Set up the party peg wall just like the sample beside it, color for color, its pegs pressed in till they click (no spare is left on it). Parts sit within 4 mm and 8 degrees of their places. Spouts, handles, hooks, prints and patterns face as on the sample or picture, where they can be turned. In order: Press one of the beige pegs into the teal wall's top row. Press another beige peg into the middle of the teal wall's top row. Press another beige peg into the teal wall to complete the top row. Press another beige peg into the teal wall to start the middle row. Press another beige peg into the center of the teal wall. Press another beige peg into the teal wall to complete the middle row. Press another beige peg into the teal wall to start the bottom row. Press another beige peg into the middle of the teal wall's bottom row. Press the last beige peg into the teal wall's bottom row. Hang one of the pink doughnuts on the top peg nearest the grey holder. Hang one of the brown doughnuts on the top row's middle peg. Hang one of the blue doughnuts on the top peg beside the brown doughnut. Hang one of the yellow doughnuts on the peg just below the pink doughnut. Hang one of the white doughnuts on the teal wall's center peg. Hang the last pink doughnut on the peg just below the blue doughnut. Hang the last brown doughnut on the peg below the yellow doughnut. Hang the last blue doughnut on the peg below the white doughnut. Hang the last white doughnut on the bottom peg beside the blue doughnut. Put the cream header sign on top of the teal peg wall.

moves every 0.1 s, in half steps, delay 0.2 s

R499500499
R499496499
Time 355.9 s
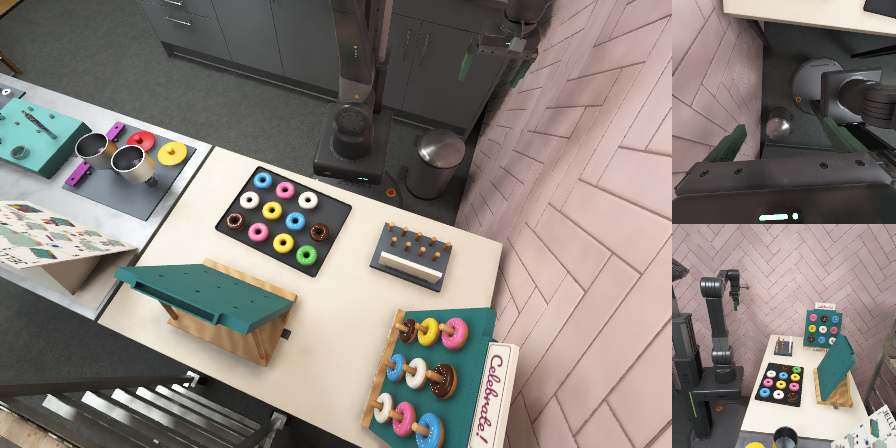C566 R588646406500600500402500519110e501589438

R497486500e500486500
R497472500e500470500
R500460500e500460500
R500452500e500458500
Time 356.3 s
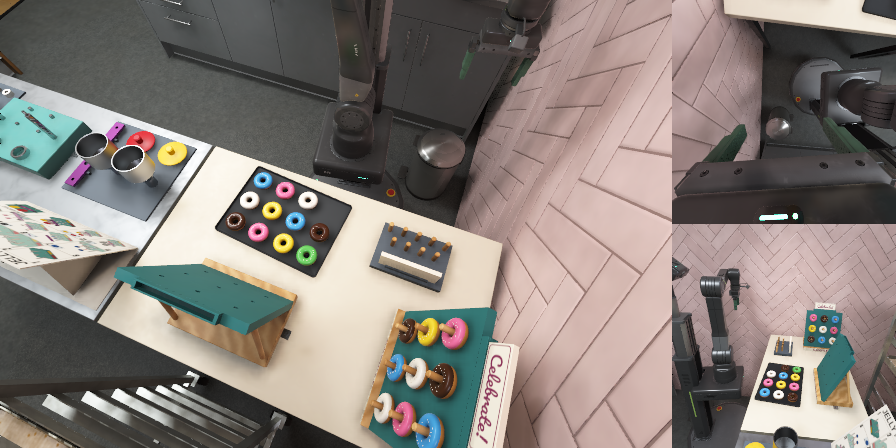C566 R588644406499600500402500519110e501587438

R499448499e500458500
R497452500e500460500
R497458500e500460500
R499462499e500460500
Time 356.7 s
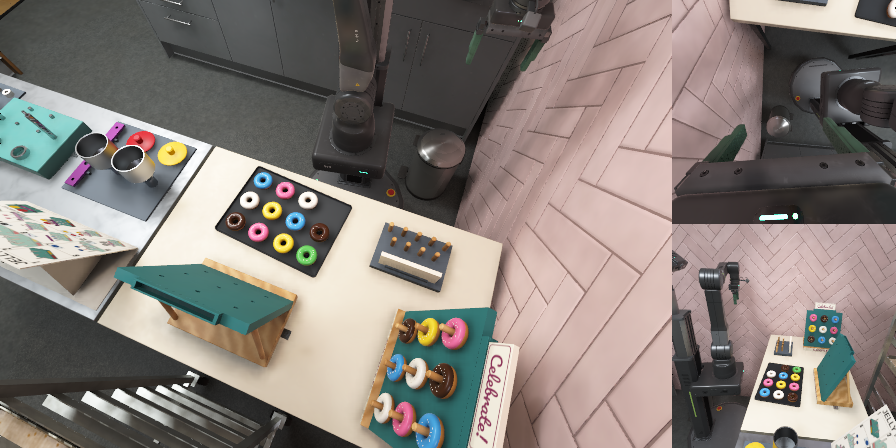C566 R588633406500600500402500519110e501578438

R499462499e500460500
R499462499e500460500
R499458499e500460500
R499462499e500460500
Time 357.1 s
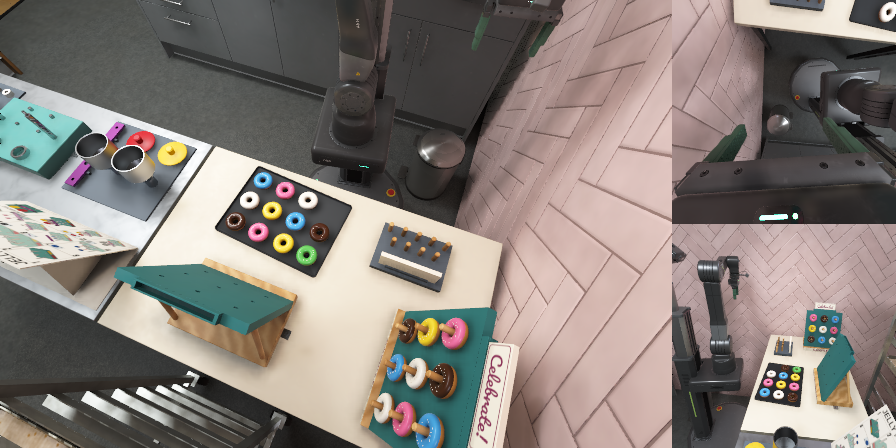C566 R588624406500600500402500519110e501569438

R497462500e500460500
R497460500e500460500
R499464499e500460500
R500474500e500462500
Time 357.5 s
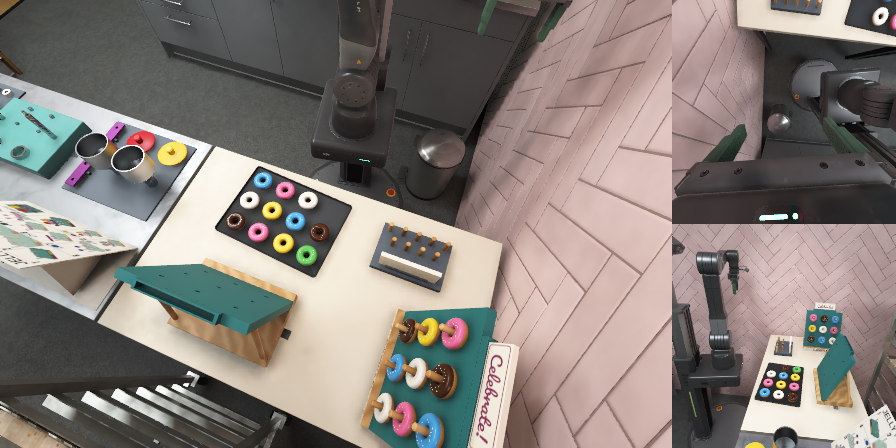C566 R588615406499600500402500519110e501560438

Re500478500
R497498500
hold
hold
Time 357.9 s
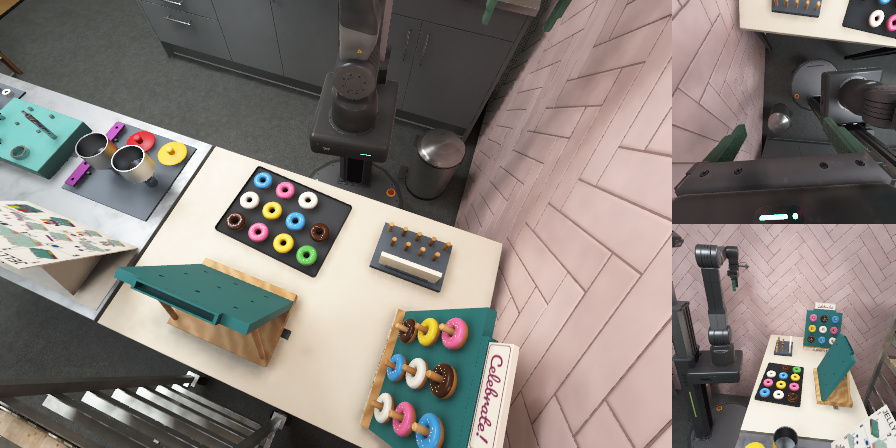C566 R588611406499600500402500519110e501553438

hold
R499498499
B501497494
B504491481
B508483466
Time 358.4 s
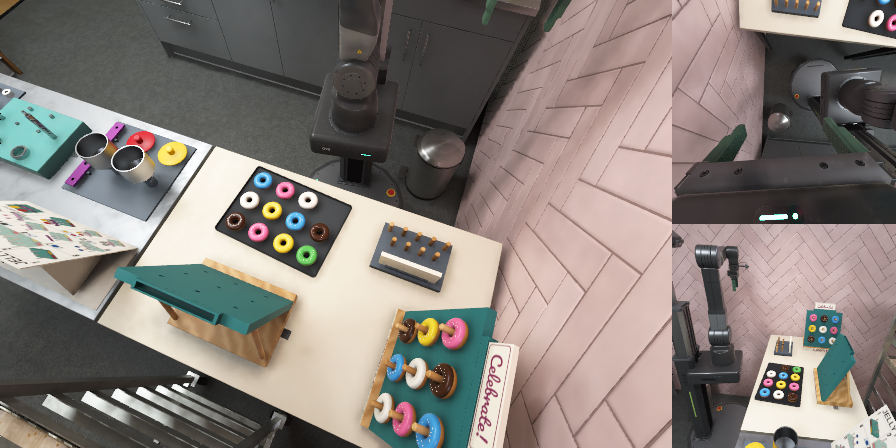C566 R588611406500600500402500520110e501553438

B511476452
B512470442
B513467435
B513466432
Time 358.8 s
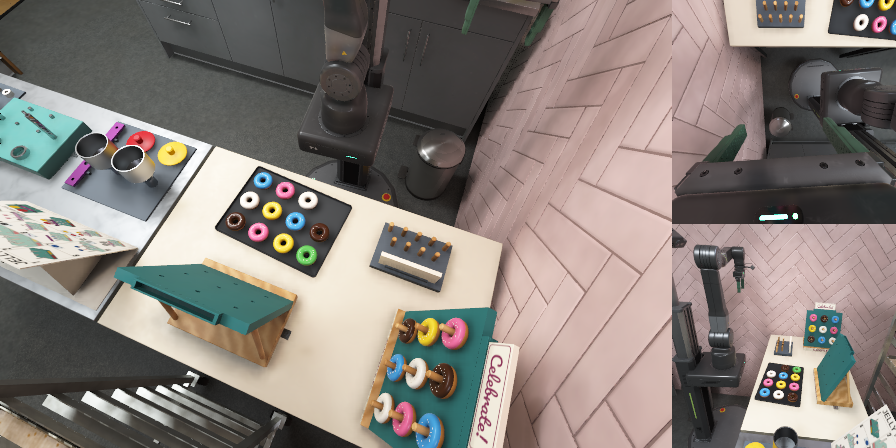C566 R573611396499600500405499531110e493553438

B513466432
B513468436
B512472443
B509477454
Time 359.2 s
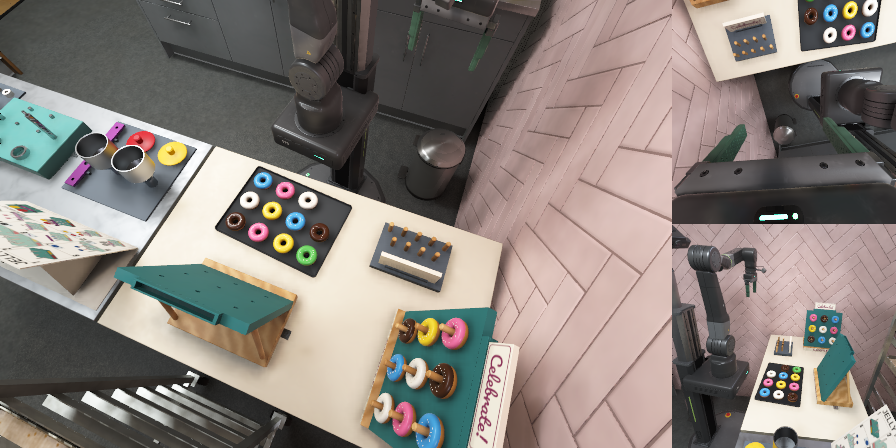C566 R544611383500600500413500550110e475553440

B507484468
B504492483
hold
hold
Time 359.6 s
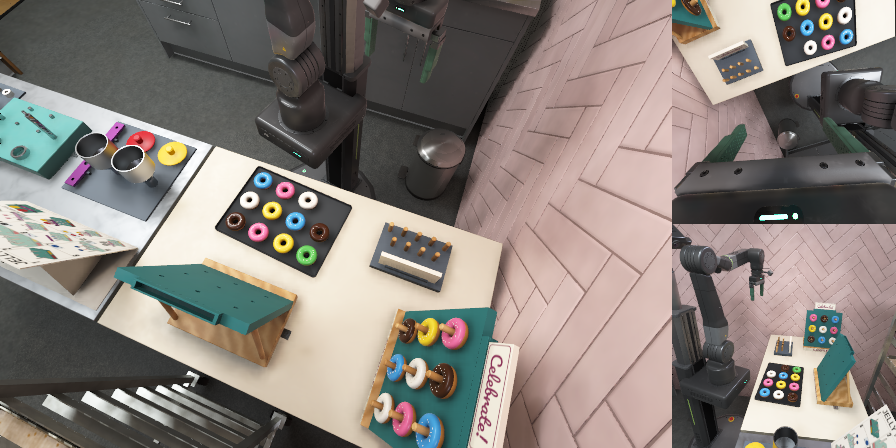C566 R525611378500600500420500561110e462553444

hold
hold
hold
R503528486500498500460
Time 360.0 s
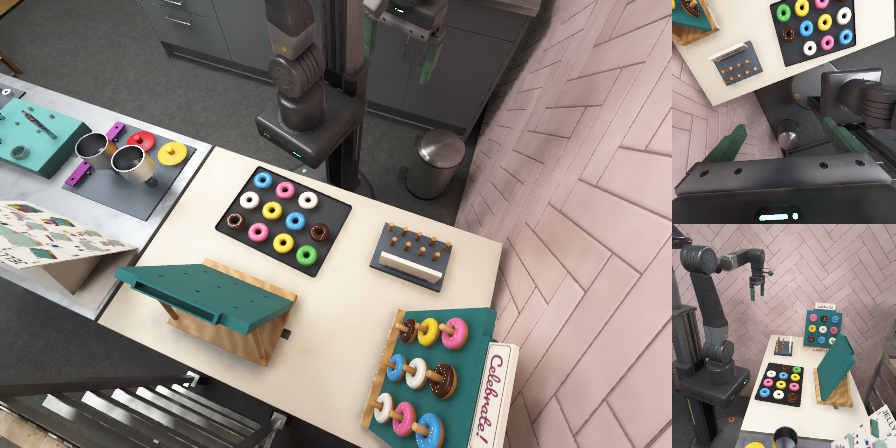C566 R526611378499600500421500561110e462553444

R508560471500494500460
R512580459501492501460
R512588457501492501500
R513592455500492500460
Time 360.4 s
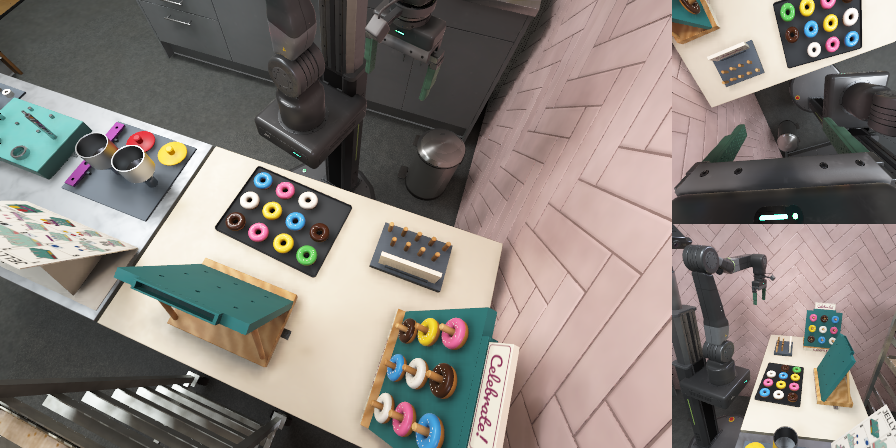C566 R527620373499600500419499558106e465553443

R512592457499490499460
R510594458499490499471
R510594458500492500500
R510594458500492500500
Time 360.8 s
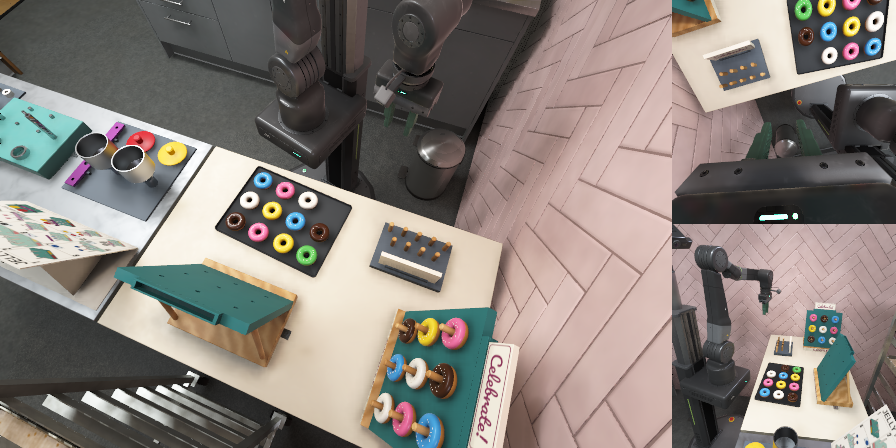C566 R530640363499600501415498553026e475553434

R510594458499490499500
R509592459499490499500
R507594461499492499500
R507594461499492499500
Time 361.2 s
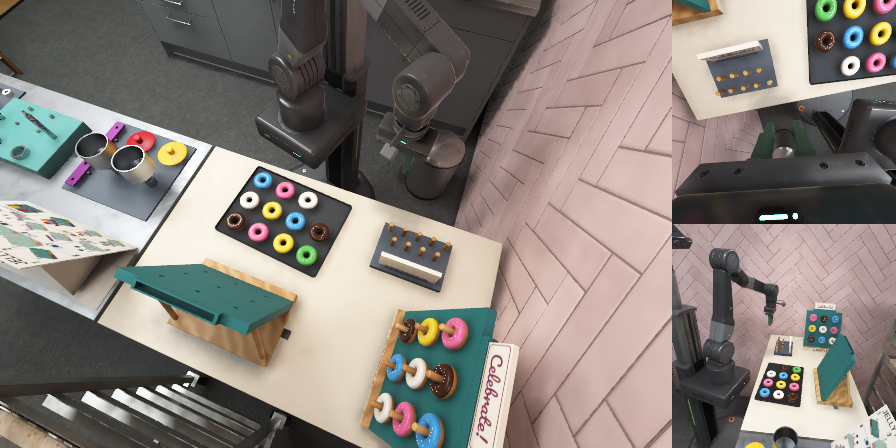C566 R532662354499600501411498546026e487555421

R506594462499492499500
R507596466499492499500
R506596471497492497500
R504584478
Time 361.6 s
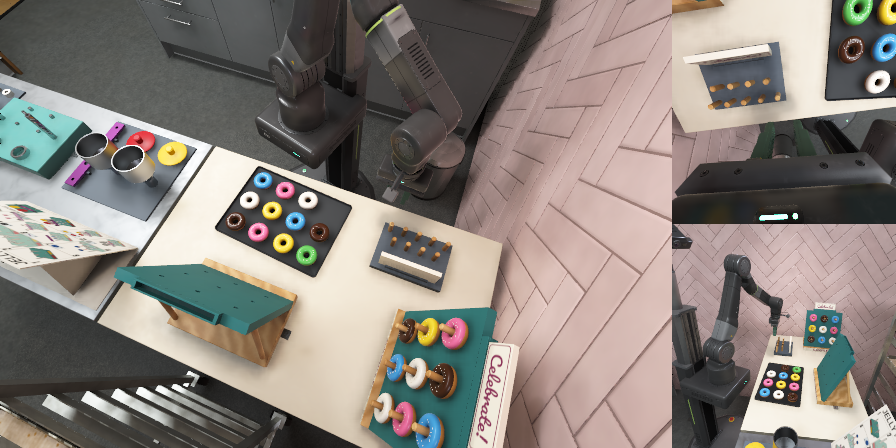C566 R534684345499600501409499541026e500562407

R502568485497496500500
R500548492
R499528499
R497512503
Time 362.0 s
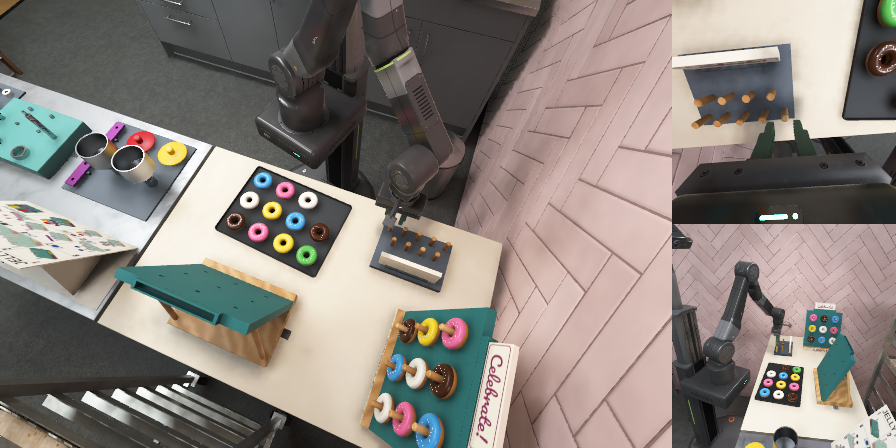C566 R535701340500600500407500537026e509570394

hold
hold
hold
hold
hold
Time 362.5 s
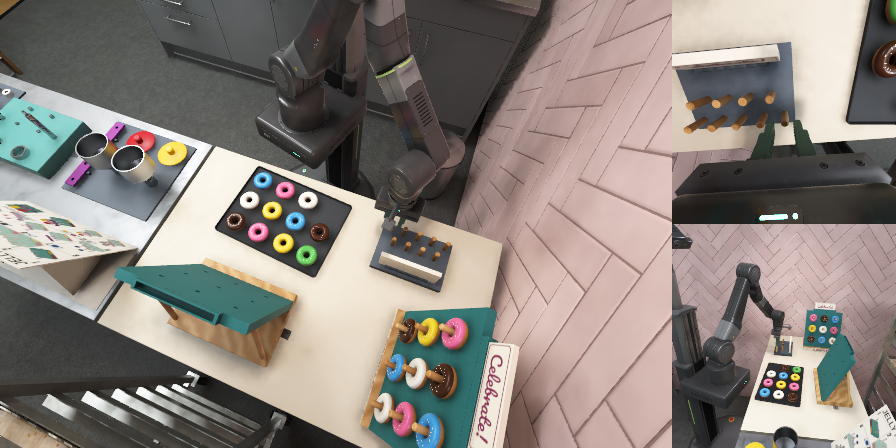C566 R535704340500600500407500537026e511572392

hold
R499498501
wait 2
R497522503
R497544506501500499500
R498552504
R499546501500500500474
R497530500
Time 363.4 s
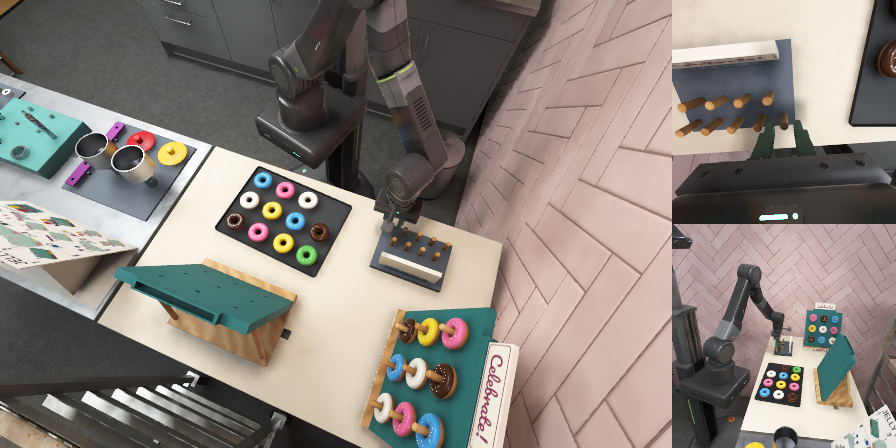C566 R535709341500600500407500537026e513574390

R499514501
hold
hold
hold
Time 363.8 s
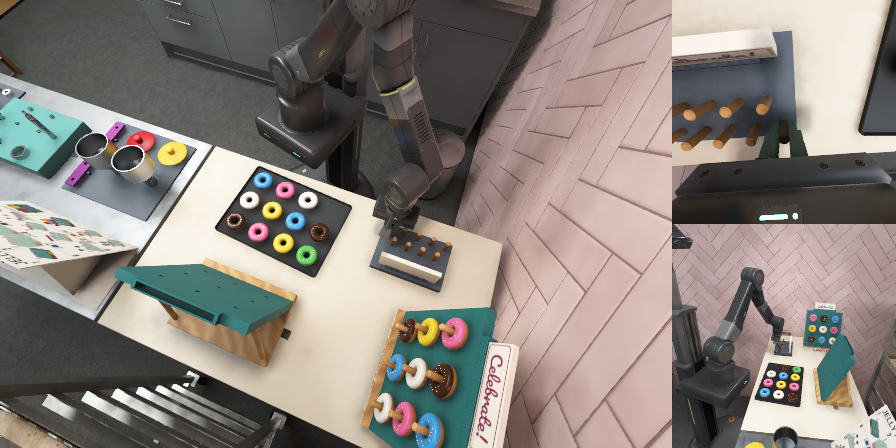C566 R535716341500600500407500537012e516578386

hold
R499468501
R496434498499500499500
R476420489493498493500
R453426475486494485500
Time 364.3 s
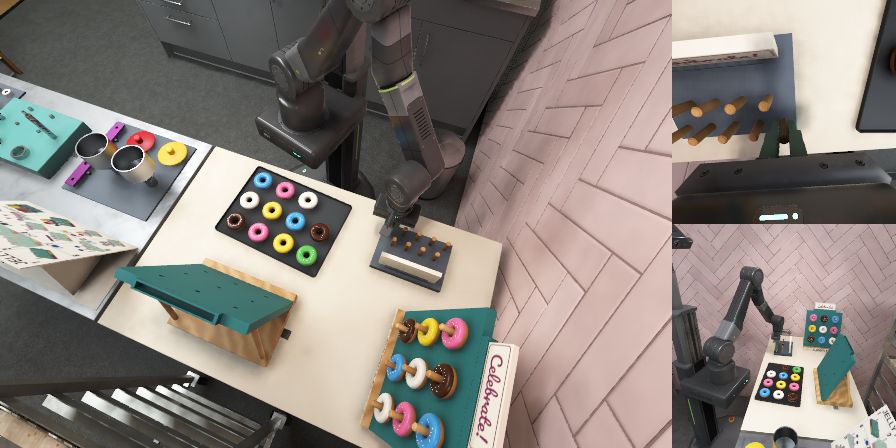C566 R535711341500600500407500537012e515577388

R435442465480492478500
R427458456474492478500
R423470454470494482500
R423474457467496484500
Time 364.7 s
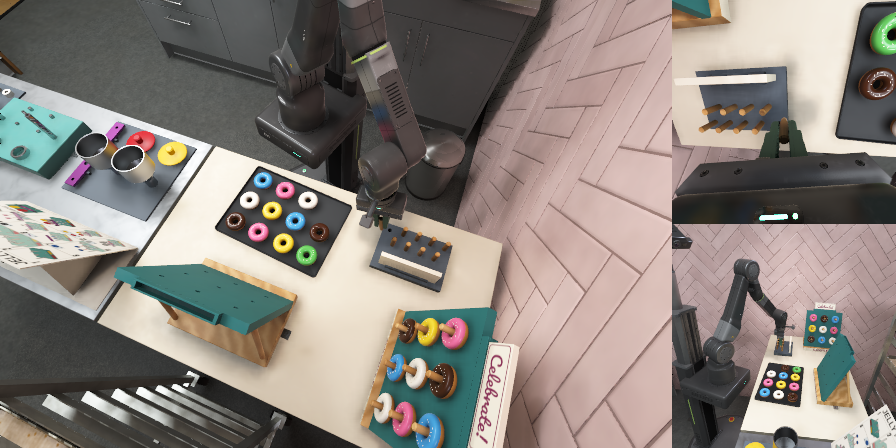C566 R524697335514598488407517532012e501566395

R424476458465496489500
R425476460465498494500
R427476461463502501500
R428476463462502505500
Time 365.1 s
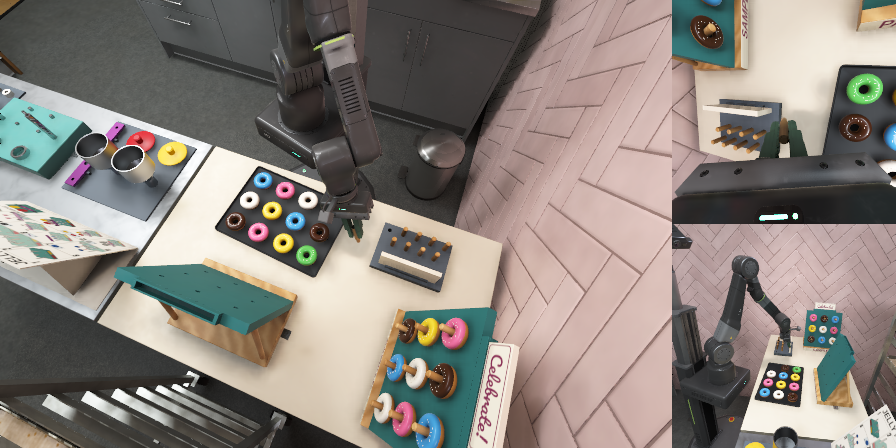C566 R507691325525590465408533522012e488562398

R431476466463502510500
R434474466464504511500
R436474466465506513500
R435474467467506514500
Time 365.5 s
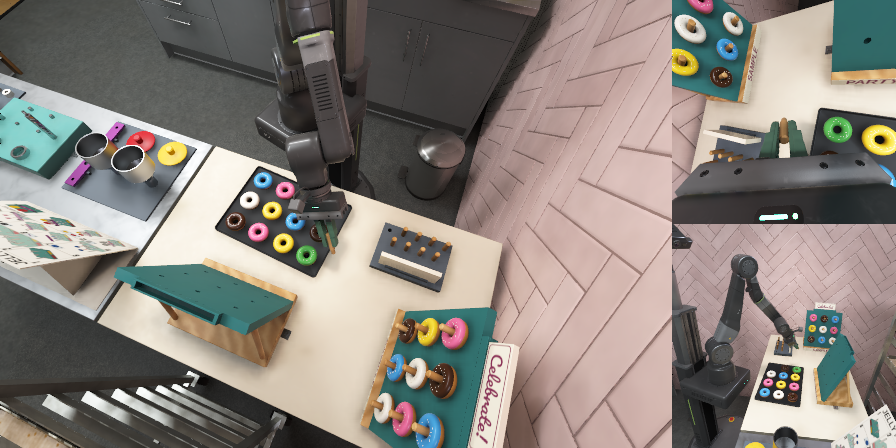C566 R492686317520578440407534513012e482560400

R433470469470508517500
R435464467470510517500
R436458466471514519500
R438454465474518522500
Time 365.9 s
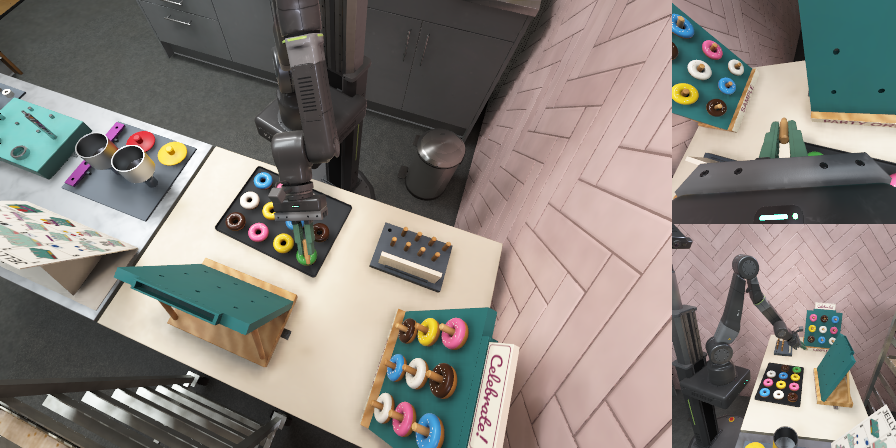C566 R478679309508562422404526511012e479560399

R441448465476520522500
R444444462481520520500
R445444458484522521500
R447448457488522519500
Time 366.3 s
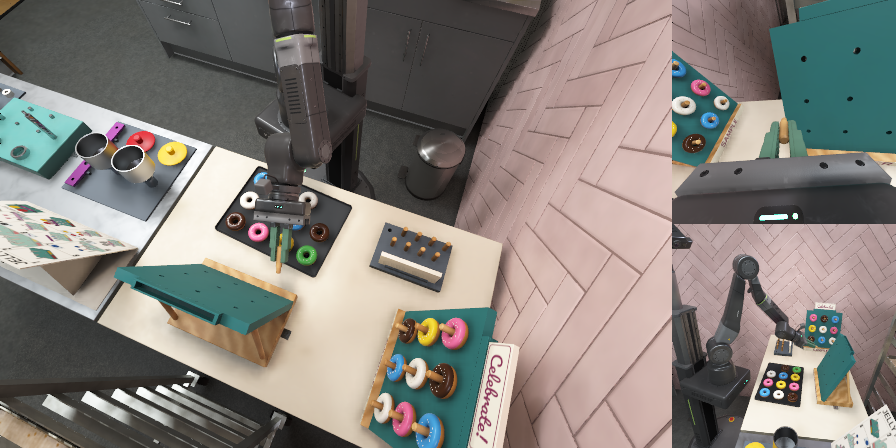C566 R465668301488546412403513520012e477560399

R452456454491520517500
R460466453494516514500
R471484462497510508500
R481498474
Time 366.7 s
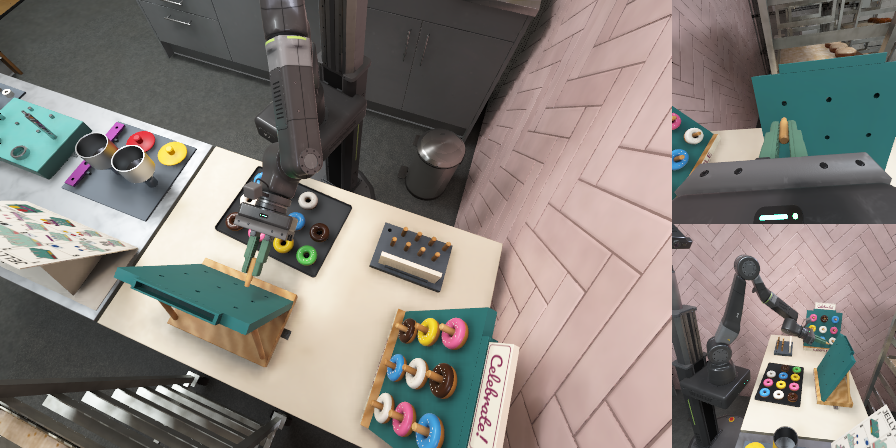C566 R453658291469536412406502534012e474560399

R492502488
hold
R500498503
hold
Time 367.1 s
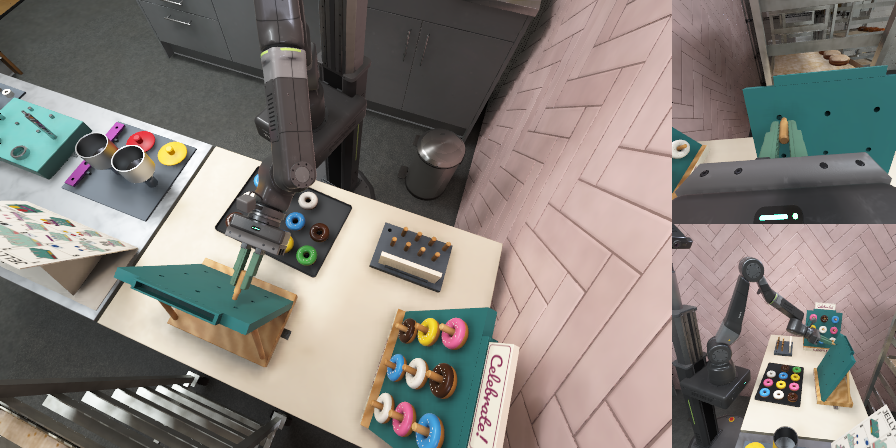C566 R450657285465534413407500537012e474562394

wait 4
R500498506
hold
R500498503
hold
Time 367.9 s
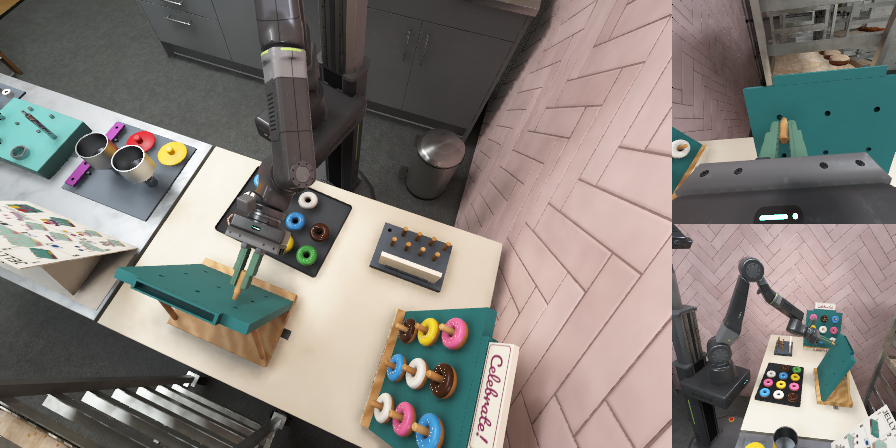C566 R450657286465534413407500537012e474562394

R500498503
R508496506
R516494512
R514494509
hold
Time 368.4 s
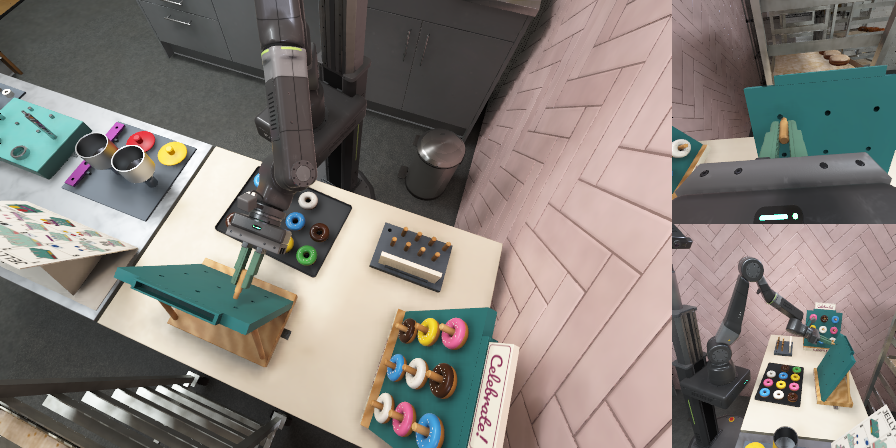C566 R451657286465534413407500537012e474562395

hold
R500500503
hold
hold
hold
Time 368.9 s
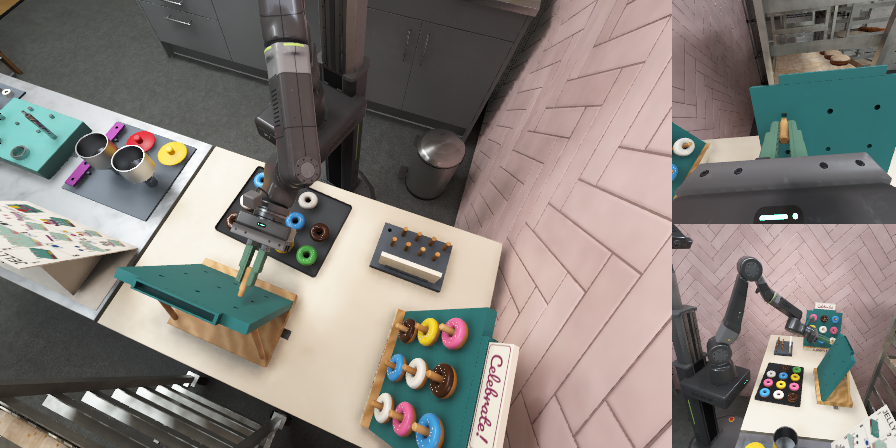C566 R453657287465534413407500537012e474562396

R493504490
R488510475501500501500
R488510475
R491506484
R495502491
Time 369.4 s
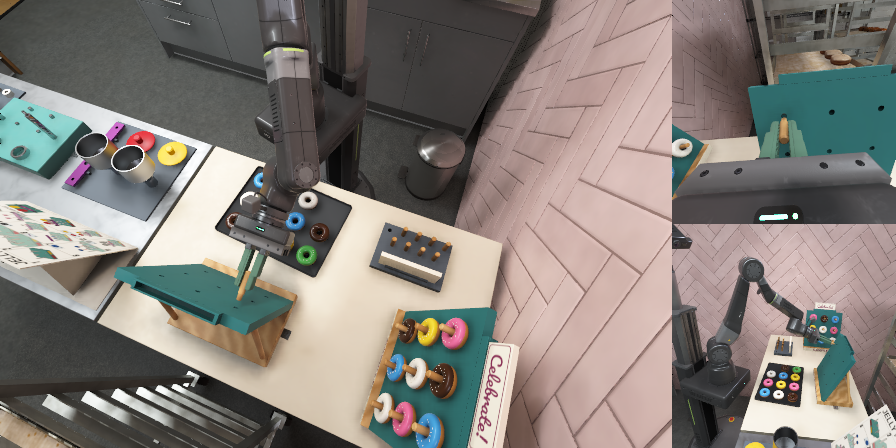C566 R452658284465534413407500537012e474563393

R496500493
hold
R497500500
hold
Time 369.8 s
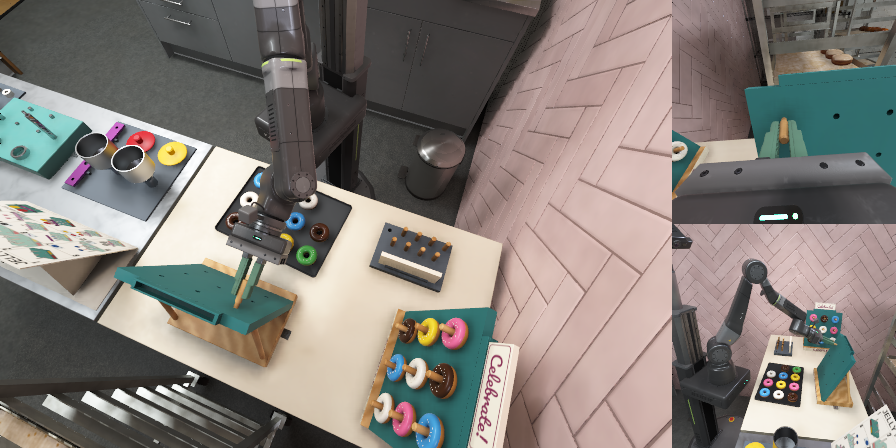C566 R450659281465535413407499537012e474564390

hold
R495504491
R489508483
R490508480
R490508480
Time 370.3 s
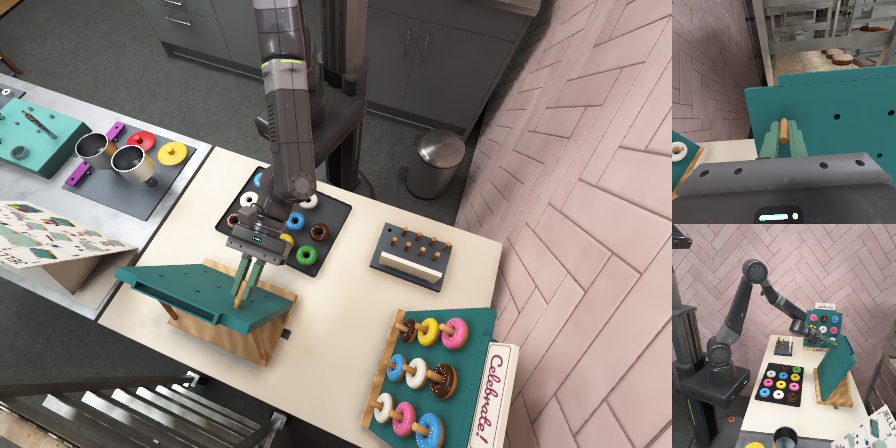C566 R450659280465534413407499537012e474565389

R491508478
hold
hold
R496502496
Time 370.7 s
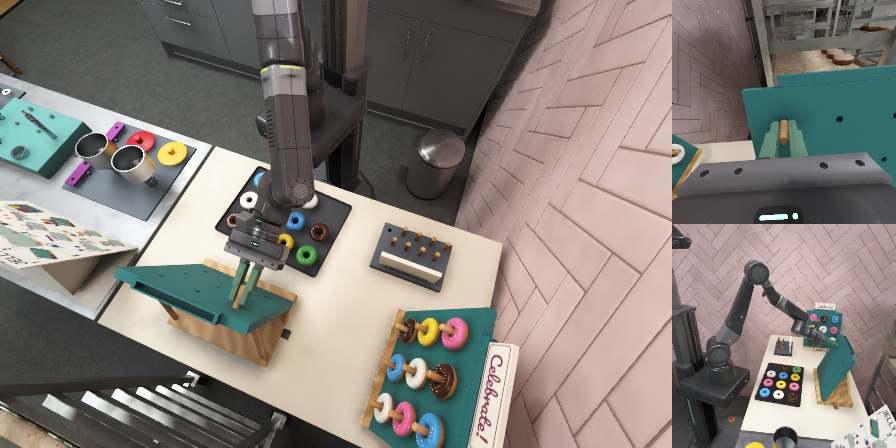C566 R449660279465534413407499537012e473566387

R500500503
R500498506
hold
hold
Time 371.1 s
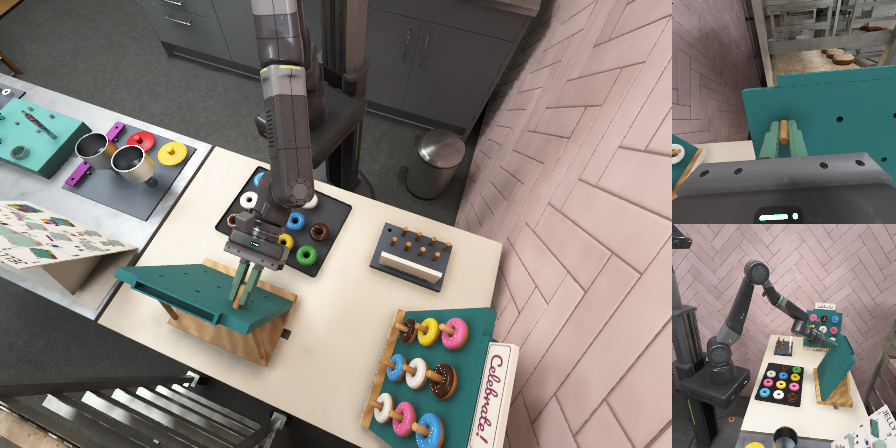C566 R449660279465534413407499537012e473565388

R498498504500500500514
hold
hold
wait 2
R500498503
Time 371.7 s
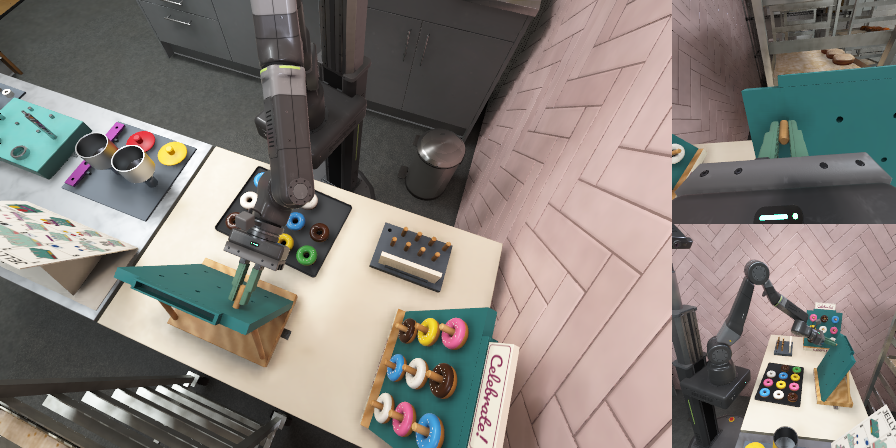C566 R449660279465535413407499537023e473565388

R506492519
R518482546
R531486566500496497500
R545510570503486489500
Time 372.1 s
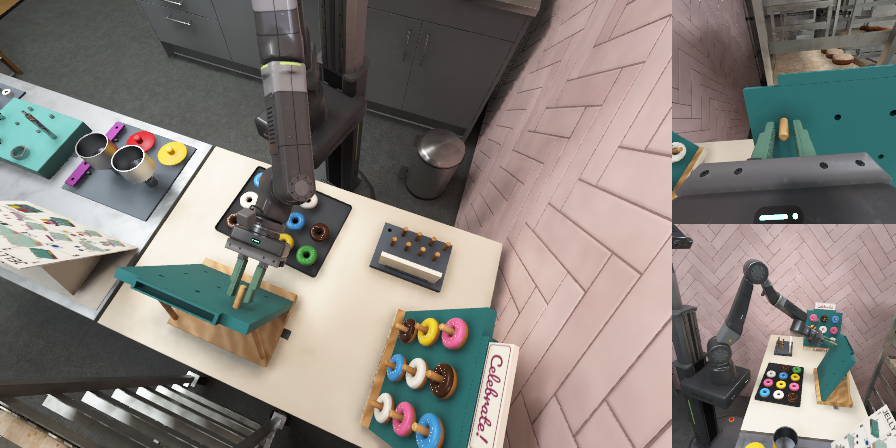C566 R451659281465535413407499537026e474565389

R553532560506480483500
R550544546509478481500
R552548536514476479500
R555550534518478478500
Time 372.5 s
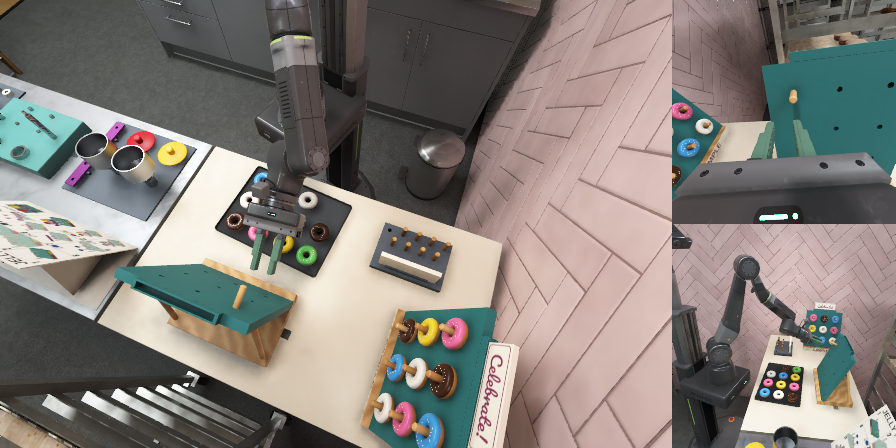C566 R461663295478540411404507527026e476560399

R557546532521480478500
R557542529524482478500
R557536529528486480500
R560530529531490480500
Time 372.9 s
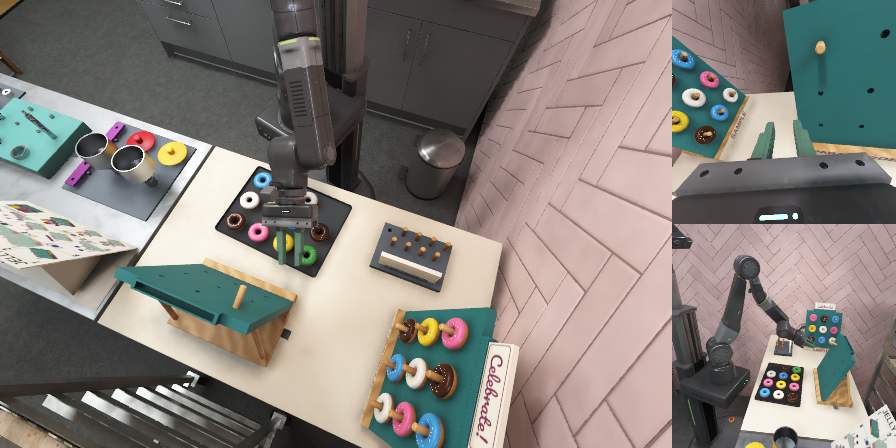C566 R473674302500554416403520513026e478561398

R561526528531490480500
R560524527532490482500
R561522525532492484500
R562520530535494487500
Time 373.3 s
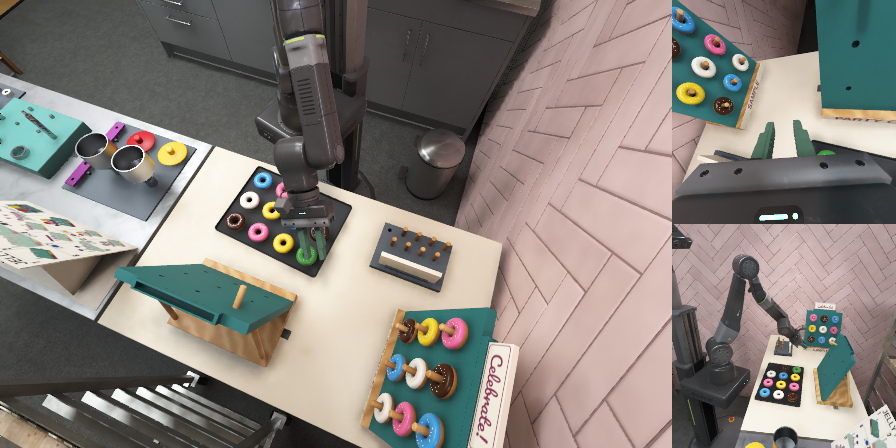C566 R487681308516571431406532511026e479560399

R567520531536494489500
R567520531536496494500
R569520531537498499500
R572518534537500504500
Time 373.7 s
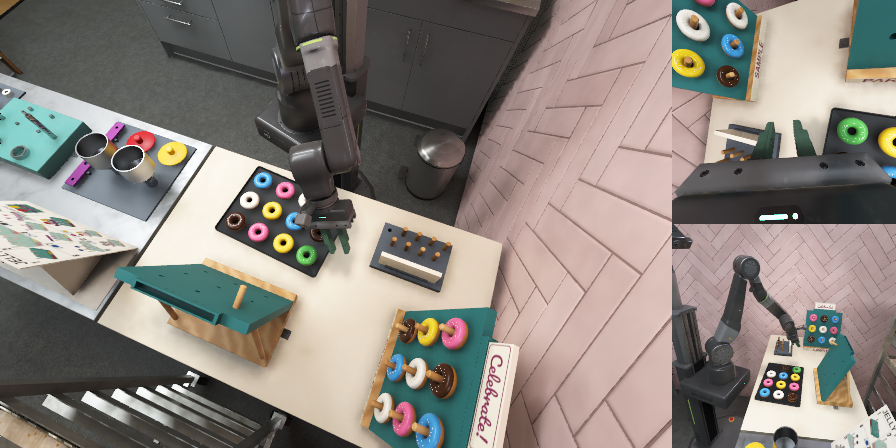C566 R501686314526584453409537516026e483561398

R573518536534504510500
R573520536532506514500
R572522537530506518500
R571526538529508520500
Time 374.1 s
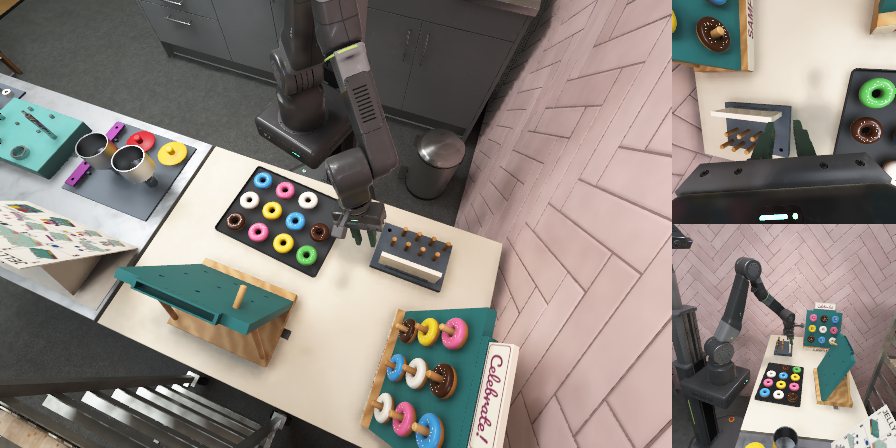C566 R518690321520595477407526527026e491564395

R565532535525508521500
R554538529519508518500
R536538521512506510500
R514530512505502506500
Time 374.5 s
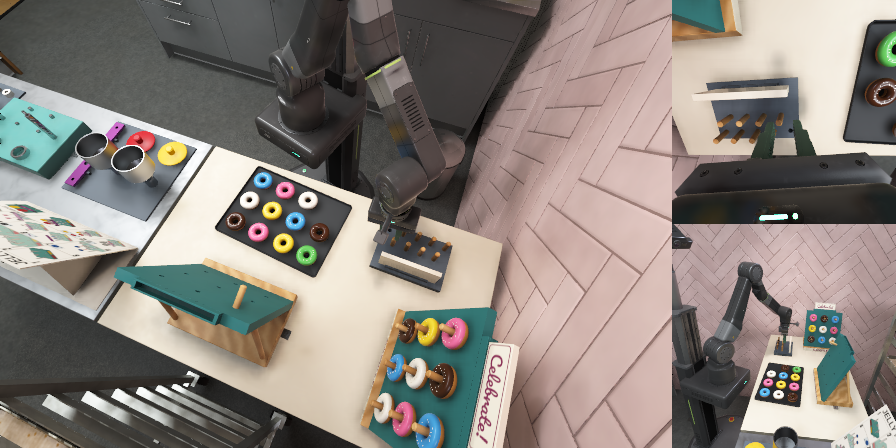C566 R533697328504600496407505536026e505570391

R501518504
R497508500
hold
hold
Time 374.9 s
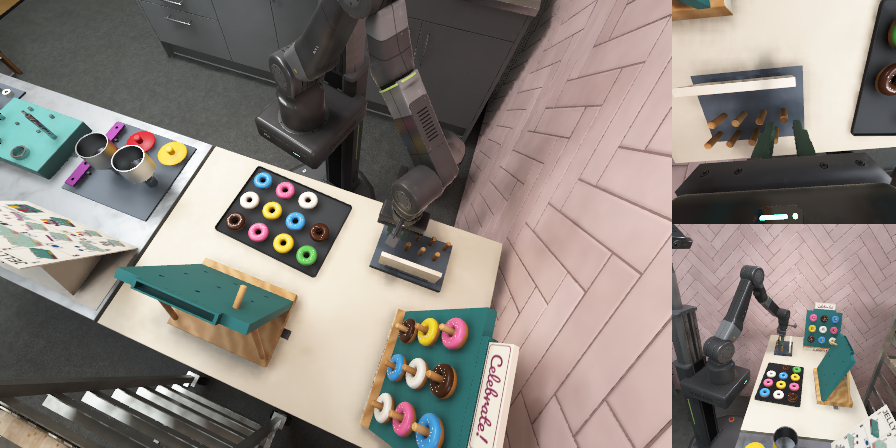C566 R536703330499600500407499537026e511575387

hold
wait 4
R497526500
R499552499499500499500
R500556500
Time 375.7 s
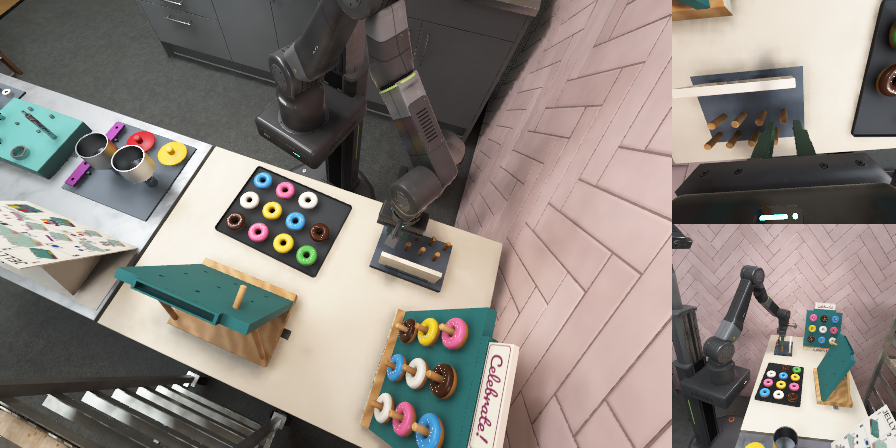C566 R536703330500600500407500537026e511575387

R499546501500500500474
R499530501
R499514501
R499504501
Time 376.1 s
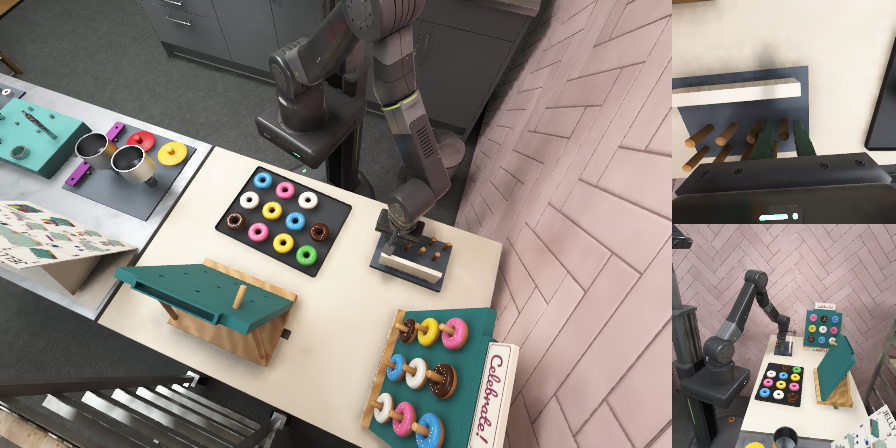C566 R536715330500600500407500537024e516581381

hold
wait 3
R499470501
R493438501500500497500
R475418496495498494500
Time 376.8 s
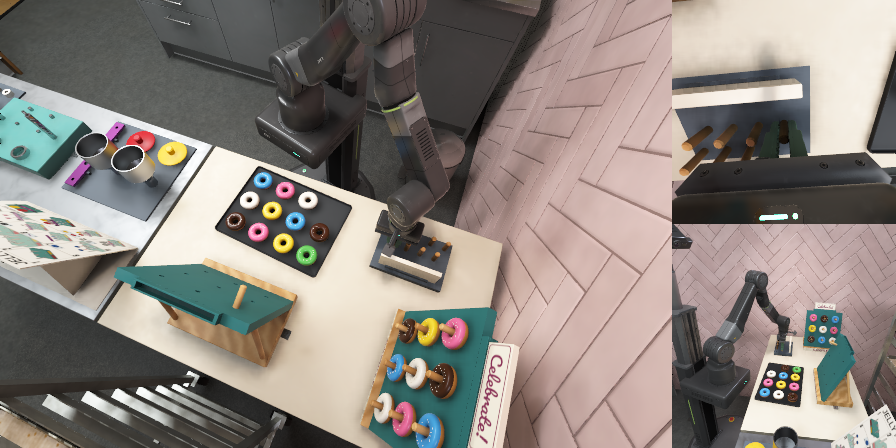C566 R536716330500600500407500537012e516582380

R454420491491496490500
R431432484484494485500
R415448478479492484500
R408458476474492483500
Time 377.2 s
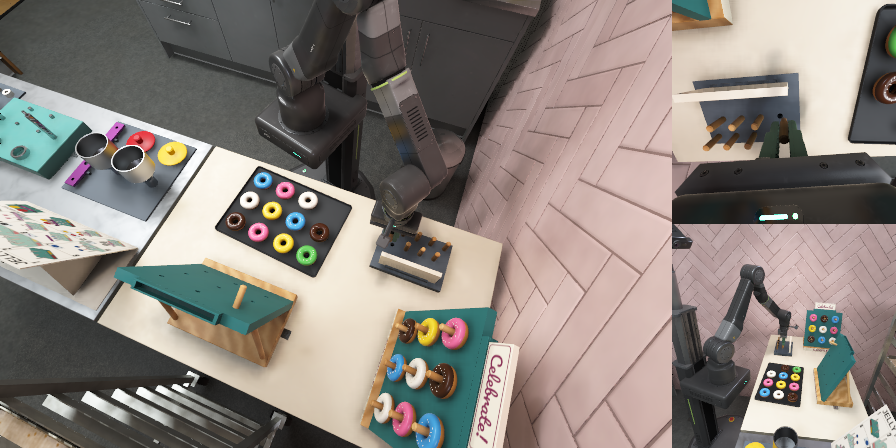C566 R531700329505600496407506536012e506572388

R405464473472494485500
R405466473469496487500
R404468472466498490500
R403468475463500496500
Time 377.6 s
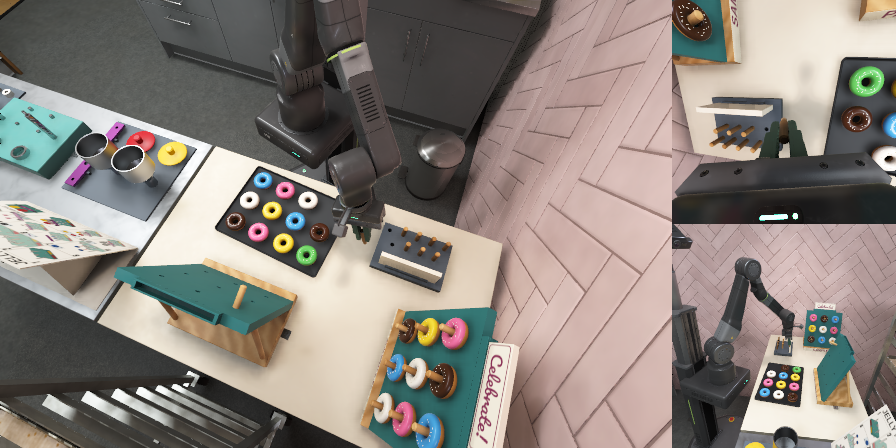C566 R511690323518596478407524528012e490564396

R406468475463502501500
R410468476464504506500
R415470478466506510500
R419470479468508516500
